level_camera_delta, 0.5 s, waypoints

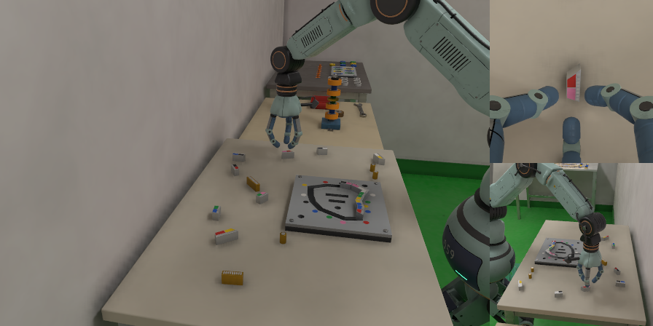R 123 433 1146, 1 100 -1, -31 -1 -95, 29, tips 0 -22 146, 20 12 146, -20 12 147. Base. Camera 484, 0 40 92, 100 0 0

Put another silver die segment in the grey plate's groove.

R500524497501501501499t500500500i500500500m500500499 B500500500
